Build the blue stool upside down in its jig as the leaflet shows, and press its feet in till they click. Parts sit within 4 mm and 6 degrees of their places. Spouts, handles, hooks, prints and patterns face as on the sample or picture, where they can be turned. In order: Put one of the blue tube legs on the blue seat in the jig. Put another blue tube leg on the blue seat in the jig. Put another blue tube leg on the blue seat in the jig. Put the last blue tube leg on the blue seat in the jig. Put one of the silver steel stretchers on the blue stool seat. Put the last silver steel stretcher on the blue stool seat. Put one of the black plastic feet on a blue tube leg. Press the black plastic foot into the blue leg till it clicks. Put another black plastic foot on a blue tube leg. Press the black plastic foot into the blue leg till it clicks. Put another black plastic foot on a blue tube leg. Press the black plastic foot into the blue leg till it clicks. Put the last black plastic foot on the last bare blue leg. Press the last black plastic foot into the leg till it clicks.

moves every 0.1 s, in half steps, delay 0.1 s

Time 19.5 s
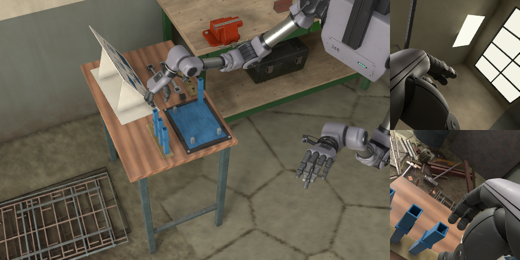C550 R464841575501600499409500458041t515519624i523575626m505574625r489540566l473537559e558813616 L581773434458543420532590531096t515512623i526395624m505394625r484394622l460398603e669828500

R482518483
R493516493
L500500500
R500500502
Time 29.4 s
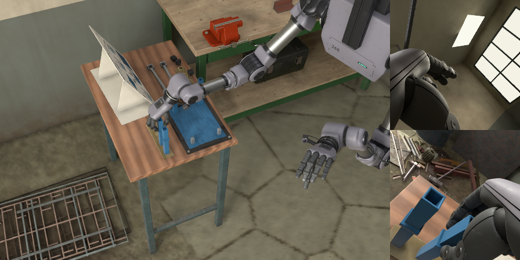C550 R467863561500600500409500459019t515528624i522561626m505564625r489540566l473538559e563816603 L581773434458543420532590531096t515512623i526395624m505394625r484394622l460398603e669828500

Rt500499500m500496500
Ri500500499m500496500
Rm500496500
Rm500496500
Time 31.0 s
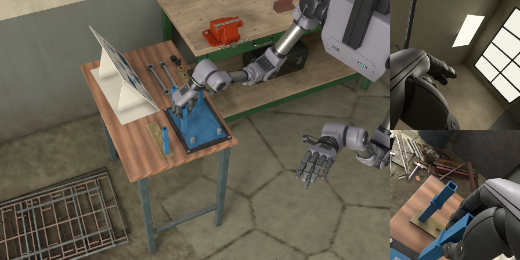C550 R497849568499600500409499459014t514530624i522559625m505559625r488541557l473539553e584830618 L581773434458543420532589531096t515512623i526395624m505394625r484394622l460398603e669828500

R604494522
R604494522
R602494522
R590496518
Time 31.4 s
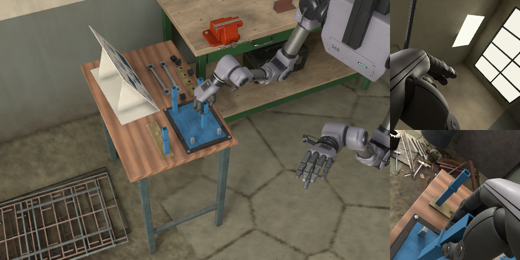C550 R519847573499600500409499459014t514530624i522559625m505559625r488542556l472540551e602836623 L581774434458543420532589531096t515512623i526395624m505394625r484394622l460398603e669828500

R571498516
R545508510
R526518505
R512516502
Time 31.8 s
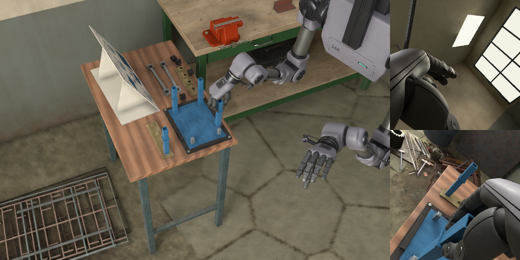C550 R530849575500600500409500459014t514530624i522559625m505559625r488542556l472540551e613837624 L581774434458543420532590531096t515512623i526395624m505394625r484394622l460398603e669828500

hold
hold
hold
hold
R498508500494502499500
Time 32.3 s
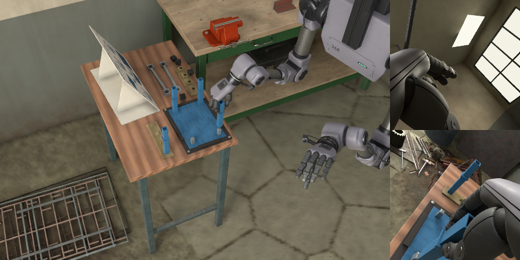C550 R530850575500600500409500459014t514530624i522559625m505559625r488542556l472540551e614837624 L581774434458543420532590531096t515512623i526395624m505394625r484394622l460398603e669828500

R496516501490504499500
R497516504492502499500
R500512502t505531487i498481492m500485493r500501500l500501500
R500512498
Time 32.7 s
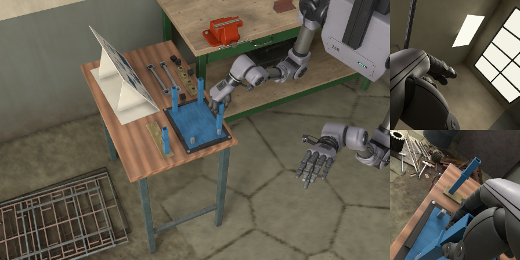C550 R530853575500600495408498460014t514530624i522559625m505559625r488542556l472540551e614837628 L581774434458543420532589531096t515512623i526395624m505394625r484394622l460398603e669828500

R500518498
R504536503500500498500
R505554505501500496500
R509562505
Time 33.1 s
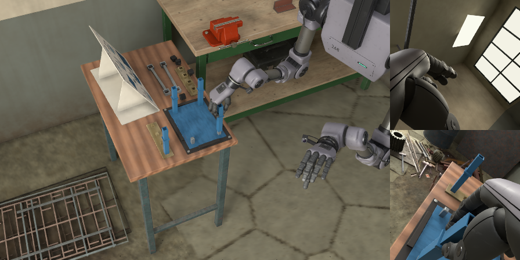C550 R530858575501600495408499460014t514530624i522559625m505559625r488543556l472540551e616837630 L581773434458543420532590531096t515512623i526395624m505394625r484394622l460398603e669828500

R510558503
R510548503503500496500
R510544503t504533486i499483493
R513544506
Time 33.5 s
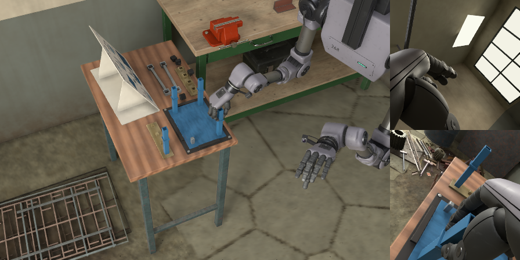C550 R530863575501600495409499460014t514528624i521557624m505557622r488543556l472540551e618837630 L581773434458543420532590531096t515512623i526395624m505394625r484394622l460398603e669828500

hold
hold
R508526503503500496500t503527491i499489496m500491497
R502508500500500498500t501509498i500496499m500497499
R500504500500500500500t500499500i500501500m500500499
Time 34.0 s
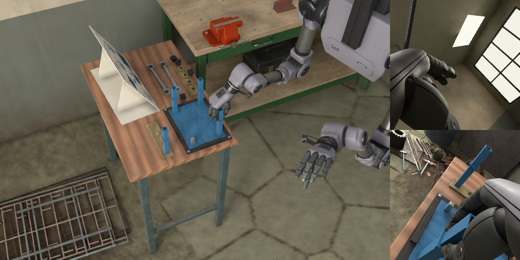C550 R530863575501600495409499460014t514528624i521557624m505557623r488543556l472540551e617837630 L581774434458543420532590531096t515512623i526395624m505394625r484394622l460398603e669828500

R500500500m500500499
Rm500501500
Rt500500499i500501500
Rt500498500i500503500m500503500
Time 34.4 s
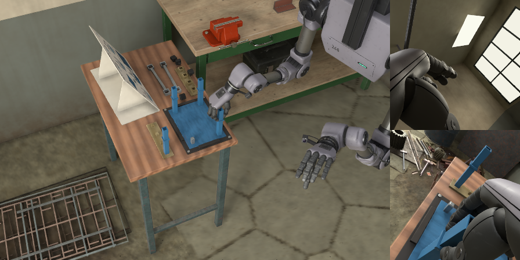C550 R530863575501600495409499460018t514525624i522559624m505559623r488543556l472540551e617837630 L581773434458543420532590531096t515512623i526395624m505394625r484394622l460398603e669828500

Rt500495500i501510500m500508501r500499503l500499502
Rt501493500i501513501m500513502r500498506l501498505
Rt501496500r500497507l501498506
R500496500t501502500i500503500m500504501r500498506l500499505
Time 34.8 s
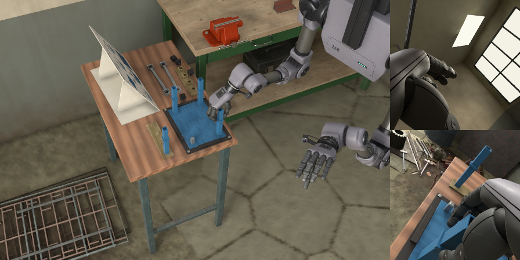C550 R530863575501600495409499460037t515519624i523571625m505570624r489541561l473538556e617837630 L581773434458543420532590531096t515512623i526395624m505394625r484394622l460398603e669828500

R500478500t500500501i500503500m500503501r500499504l500499503
R496456497t500499500m500503501l500499502
R492438497
R485428494r500500501l500500501
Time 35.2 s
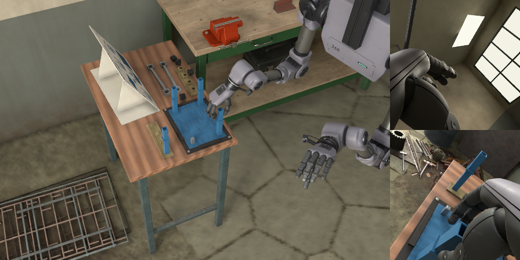C550 R529855575501600495408499460039t515519624i523574625m505574625r489540565l473537559e614837628 L581773434458543420532590531096t515512623i526395624m505394625r484394622l460398603e669828500

R477430489i500501500m500501500
R468436486502500500500
R458450480
R449460477502498500500
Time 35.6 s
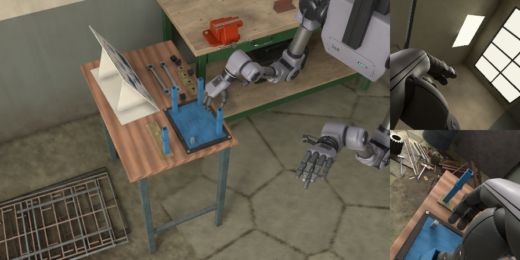C550 R523842572501600496408499460041t515519624i523575625m505575626r489540566l473537559e602836622 L581773434458543420532590531096t515512623i526395624m505394625r484394622l460398603e669828500

R439472472
R432482469502500500500
R420492463502500500500
R413500460502498502500
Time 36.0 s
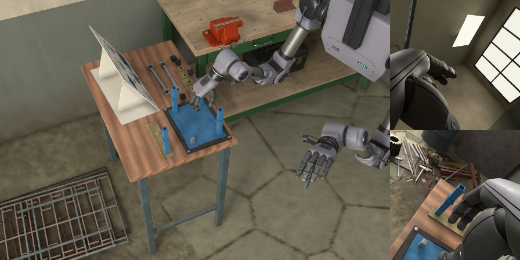C550 R508837565501600497409500459041t515519624i523575625m505575626r489540566l473537559e588832614 L581773434458543420532590531096t515512623i526395624m505394625r484394622l460398603e669828500

R405506457502498502500
R401508454
R399508452502500502500
R403508455504500503500
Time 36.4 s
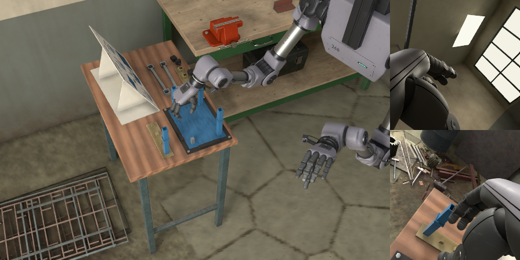C550 R488839556501600499409500458041t515519624i523575625m505575626r489540566l473537559e574823603 L581773434458543420532590531096t515512623i526395624m505394625r484394622l460398603e669828500

R416510461
R434512467
R458522480500498502500
R477528489
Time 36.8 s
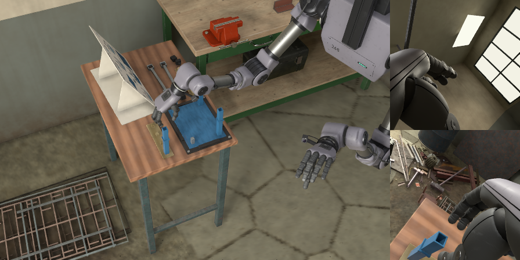C550 R473841549501600500410501457041t515519624i523575625m505575626r489540566l473537559e565814595 L581773434458543420532590531096t515512623i526395624m505394625r484394622l460398603e669828500

R492520497
R498508498
hold
hold
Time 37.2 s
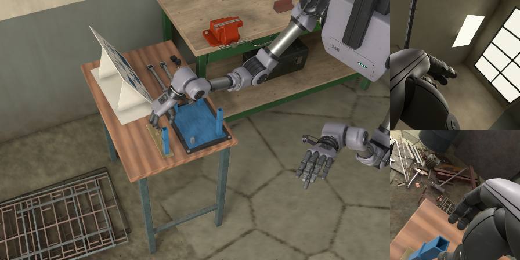C550 R472844549500600500410500457041t515519624i523575625m505575626r489540566l473537559e565814594 L581773434458543420532590531096t515512623i526395624m505394625r484394622l460398603e669828500

R500528502500502500500t500502500i500498500m500497500
R500556502500504500500t500505500i500495500m500495500
R502572502m500495500
R502566500t500504500i500495500m500494500
